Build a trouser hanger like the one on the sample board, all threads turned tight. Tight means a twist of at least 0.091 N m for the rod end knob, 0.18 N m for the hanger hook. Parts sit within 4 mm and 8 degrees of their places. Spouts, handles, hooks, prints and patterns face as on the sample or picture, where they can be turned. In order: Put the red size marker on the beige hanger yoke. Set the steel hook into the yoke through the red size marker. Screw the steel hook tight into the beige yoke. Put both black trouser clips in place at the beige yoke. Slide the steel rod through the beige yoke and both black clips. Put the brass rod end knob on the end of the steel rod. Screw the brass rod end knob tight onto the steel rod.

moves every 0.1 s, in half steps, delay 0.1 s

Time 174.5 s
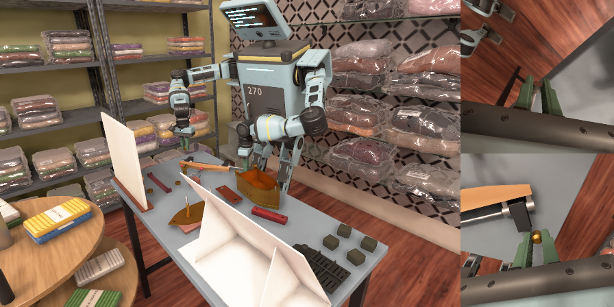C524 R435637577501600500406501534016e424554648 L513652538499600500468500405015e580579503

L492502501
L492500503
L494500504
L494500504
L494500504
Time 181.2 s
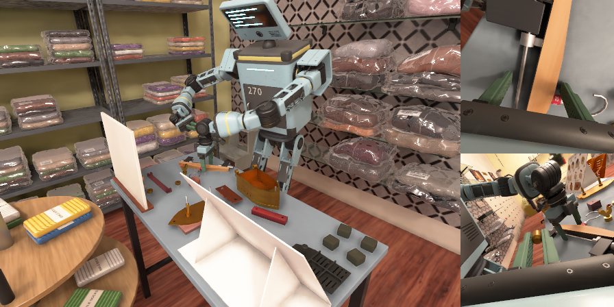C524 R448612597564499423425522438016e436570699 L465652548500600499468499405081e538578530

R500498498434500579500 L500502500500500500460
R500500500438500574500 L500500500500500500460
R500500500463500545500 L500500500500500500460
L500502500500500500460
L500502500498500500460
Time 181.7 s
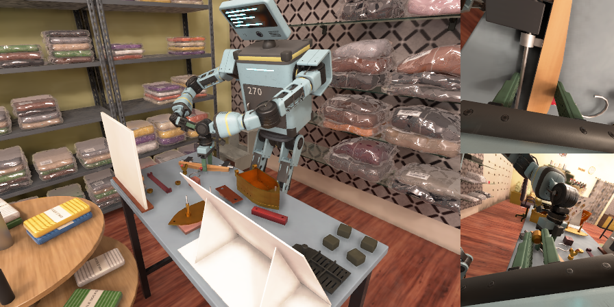C524 R448612596564499423433450445016e437572699 L465652548500600500468499405057e538579530

R500500500500500500500 L500502500498500500460
hold
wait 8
R516500479 L500478500
R533500460 L500452500
R537498455 L504434496500506502500
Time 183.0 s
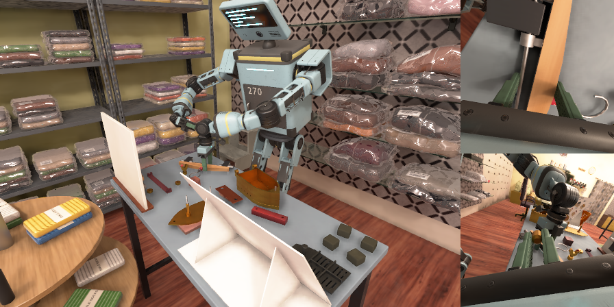C524 R450612595564499423433450445016e437573699 L465650548500600499468499405056e538578530

R533500460 L514436495500514500500
R526500468e495510482 L527436494500522500500
R518500479 L535436493500530500500
R509500489 L539436491500534500500
L539436491500536500500
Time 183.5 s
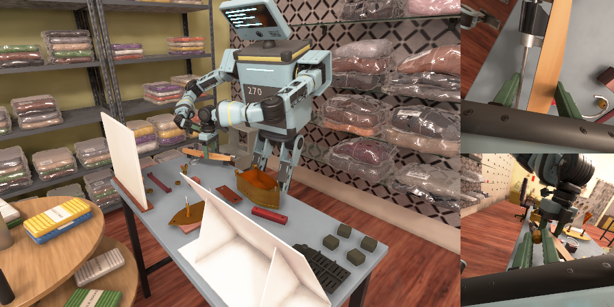C524 R457612585564499423433450445016e437577694 L470633547499600499453498412056e543570520

R500500502 L541436489500536498500
L539440489500534498500
L533450492502528500500
L525462494502522500500
L514478497500512500500
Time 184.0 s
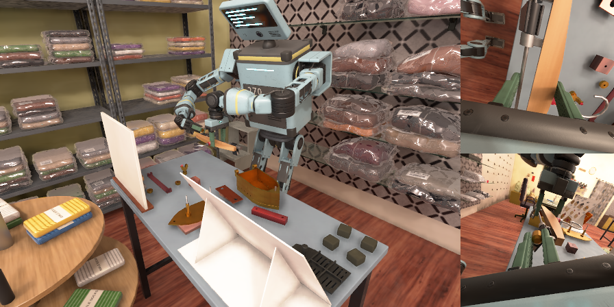C524 R458612585564499423433450445016e437577694 L481617544499600499427499431056e550562510

hold
R500500500
hold
hold
hold
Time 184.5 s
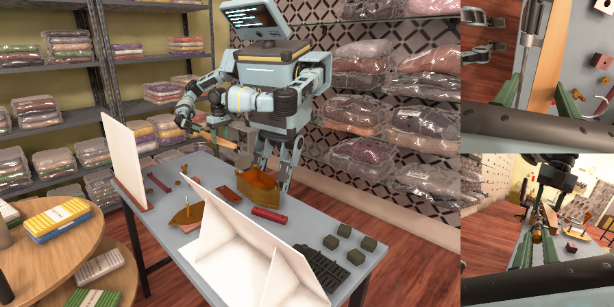C524 R458612585564499423433450445016e437577694 L482614544500600499424499435056e552560509

hold
hold
hold
hold
hold
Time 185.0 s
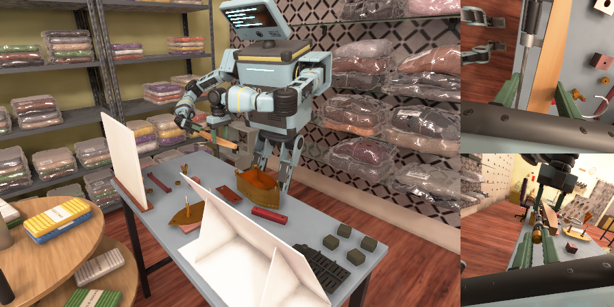C524 R458612585564499423433450445016e437577694 L482614544500600499424499435056e552560509

hold
hold
hold
hold
hold
